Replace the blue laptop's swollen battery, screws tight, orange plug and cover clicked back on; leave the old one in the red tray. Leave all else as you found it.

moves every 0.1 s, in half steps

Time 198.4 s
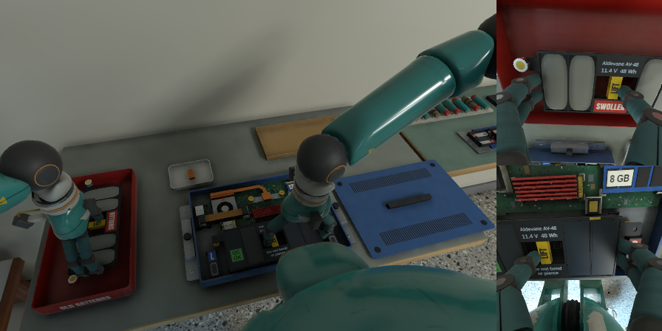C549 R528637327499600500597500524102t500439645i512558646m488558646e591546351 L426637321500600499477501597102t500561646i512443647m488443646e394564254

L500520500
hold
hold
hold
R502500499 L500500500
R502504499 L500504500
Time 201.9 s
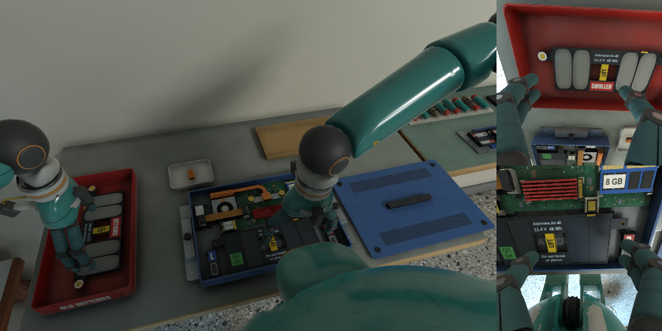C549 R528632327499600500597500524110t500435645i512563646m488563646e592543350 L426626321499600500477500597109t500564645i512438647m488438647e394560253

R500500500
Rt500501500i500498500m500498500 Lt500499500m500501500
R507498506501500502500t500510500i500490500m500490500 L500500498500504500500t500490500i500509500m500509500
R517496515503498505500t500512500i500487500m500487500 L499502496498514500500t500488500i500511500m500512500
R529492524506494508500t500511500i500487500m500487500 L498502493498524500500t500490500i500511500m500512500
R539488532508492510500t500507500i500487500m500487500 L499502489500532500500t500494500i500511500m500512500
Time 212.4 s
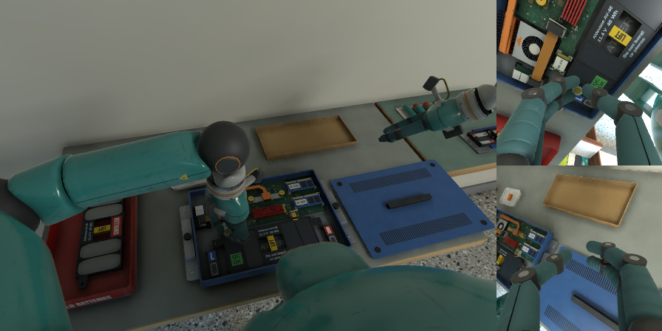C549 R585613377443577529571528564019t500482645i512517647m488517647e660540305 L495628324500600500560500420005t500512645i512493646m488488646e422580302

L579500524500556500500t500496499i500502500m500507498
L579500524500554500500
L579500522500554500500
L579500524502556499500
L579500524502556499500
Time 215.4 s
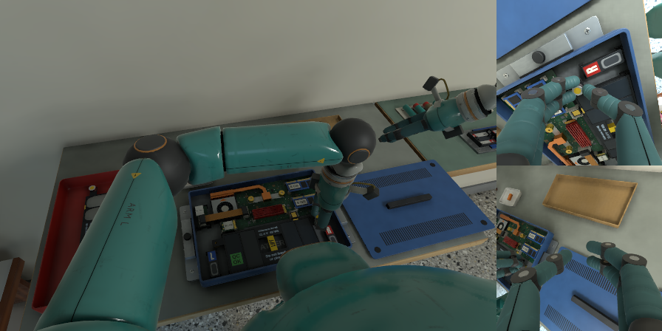C549 R585614377443577529571528564019t500482645i512517647m488517647e660541305 L542636337500600500474500404005t500512645i512493646m488488646e469579322

hold
hold
hold
L500498500
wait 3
L500502500
L498506501
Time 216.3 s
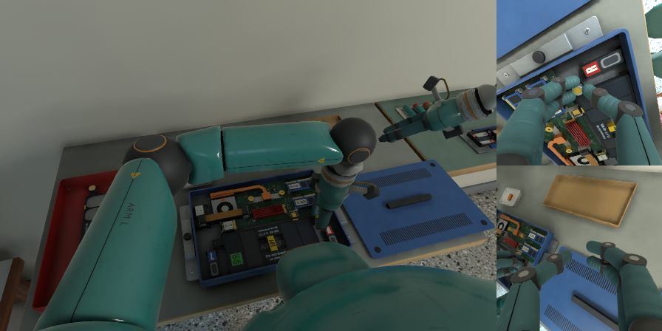C549 R585613377443577529571528564019t500482645i512517647m488517647e660540305 L542636336500600500474500404005t500512645i512493646m488488646e469579321

L498510501
L500512502i500501500
L500498500t500494498i500502500
hold
Li500504498
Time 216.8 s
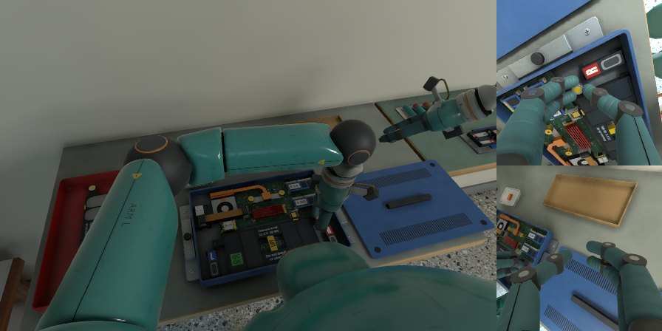C549 R585614377443577529571528564019t500482645i512517647m488517647e660541305 L543637336500600500473500404005t500513645i512491647m488489646e469579321

Li500505498m500507497
hold
hold
L500498502t500495498i500503499m500505498
hold
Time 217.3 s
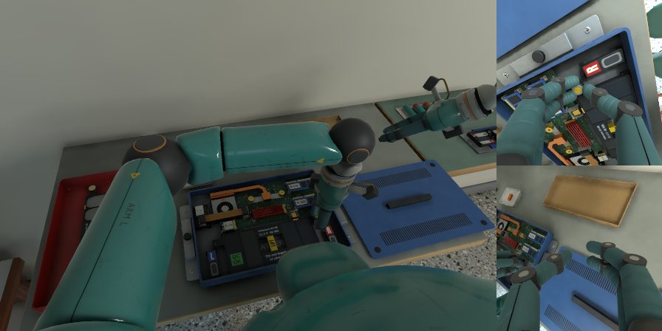C549 R585614377443577529571528564019t500482645i512517647m488517647e660540305 L542636337500600500474500404005t500513645i512492647m488489646e469579321

L500498500
hold
hold
L500496500
L500494500
hold
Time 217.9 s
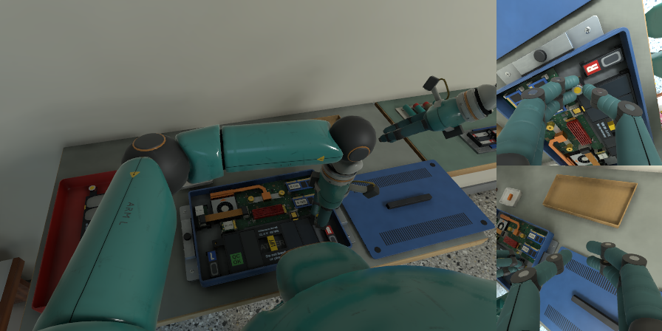C549 R585613377443577529571528564019t500482645i512517647m488517647e660540305 L542635337500600500474500404005t500513645i512492647m488489646e469578322

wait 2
L502502500
L504506499
L504508499
L502510499
L500512498
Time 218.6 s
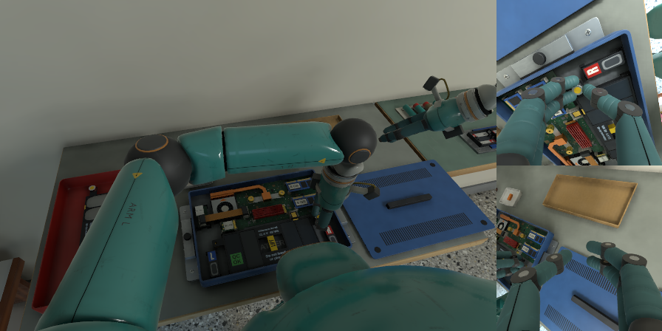C549 R585613377443577529571528564019t500482645i512517647m488517647e660540305 L543637337500600500474500404005t500513645i512492647m488489646e469579321

L500512500
L500498500
Lt500493498i500504499
Lm500506498
Li500504498
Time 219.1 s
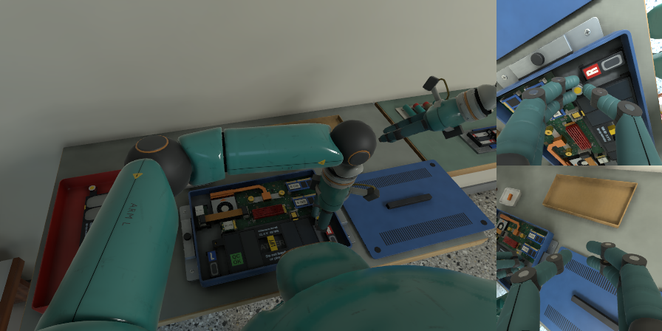C549 R585614377443577529571528564019t500482645i512517647m488517647e660541305 L543637336500600500474500404005t500513645i512492647m488489646e469579321

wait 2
Lt500495498
L501498502m500505498
hold
Li500503499
Lt500493497m500506498
L500498500t500492497i500504499
Lt500491496i500505498m500507497
hold
L500500500
L500502500
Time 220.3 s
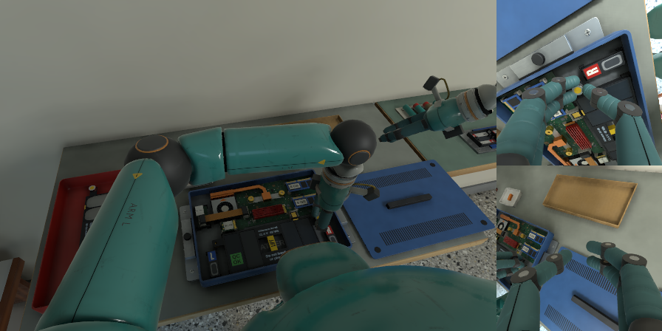C549 R585613377443577529571528564019t500482645i512517647m488517647e660540305 L543637336500600501474500404004t500512645i512492647m488489646e469579321

Lt500493497i500504498m500506497
Lt500494498i500503499m500505498
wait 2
Lt500497499i500502499m500503499
Lt500500499i500501500m500501500
Lt500501500i500499500m500499500
Lt500503500i500497500m500497500
Lt500504500i500496500m500496500
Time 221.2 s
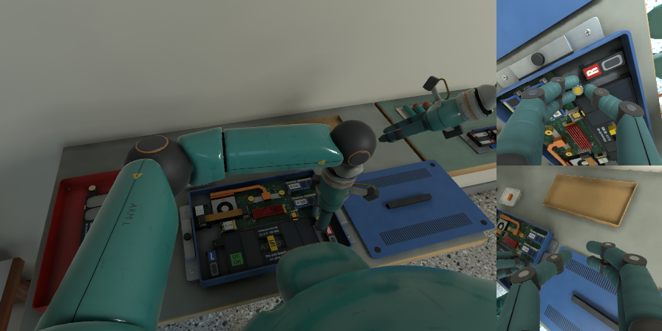C549 R585614377443577529571528564019t500482645i512517647m488517647e660540305 L543637336500600500474500404008t500515645i512491647m488488646e469579321

Li500496500m500496500
Lt500501500i500497500
Li500495500m500499500
L500492500
L500476500
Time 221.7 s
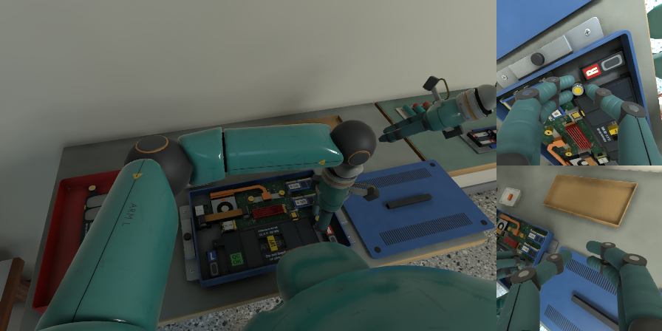C549 R585614377443577529571528564019t500482645i512517647m488517647e660540305 L543637336500600500474500404015t500517645i512485647m488484646e469579322

L484466504500492500500
L454466509500476500500t500501500
L424474514500460500500
L405486516498450500500
L399496516498446500500m500499500
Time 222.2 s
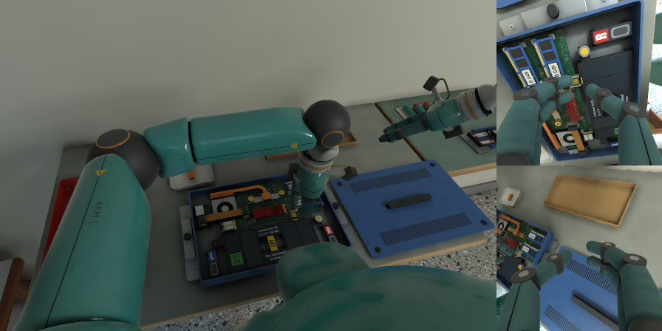C549 R585613377443577529571528564019t500482645i512517647m488517647e660540305 L528630339500600500500500400017t500518645i512484647m488484646e456576320

L397500518500444500500
L397498518500444500500
L397498518500444500500e421506462
L397498518500444500500
L397500518500444502500
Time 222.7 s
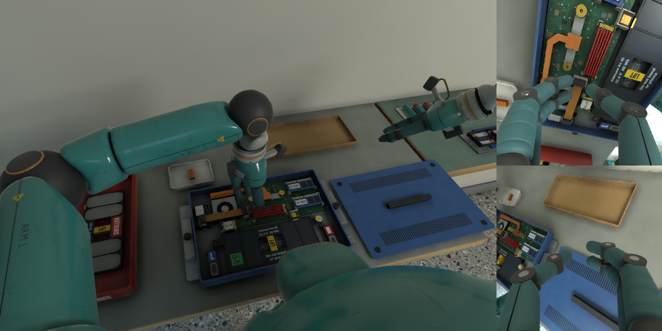C549 R585614377443577529571528564019t500482645i512517647m488517647e660541305 L500629344501600500551500414017t500518645i512484647m488483646e433577310

L396498520500444502500
L398498520500444500500
L397498518500444500500
L397498518500446500500
L397500518500444500500
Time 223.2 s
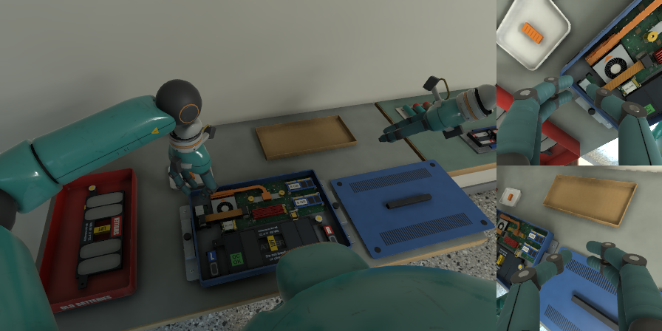C549 R585613377443577529571528564019t500482645i512517647m488517647e660540305 L471629349500600500588500452017t500518645i512484647m488483646e417575298

L396498520501444502500
L397498518501446502500
L399498518500444500500
L397498518500444500500
L396498520500446500500
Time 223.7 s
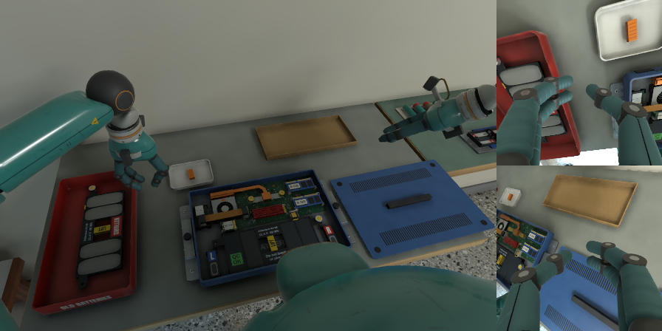C549 R585613377443577529571528564019t500482645i512517647m488517647e660541305 L443628354500600500600500504017t500518645i512484647m488483646e408572288

L398500520502448500500
L399504518501452502500
L407508516500460502500
L422512514500474502500
L437514511501488502500
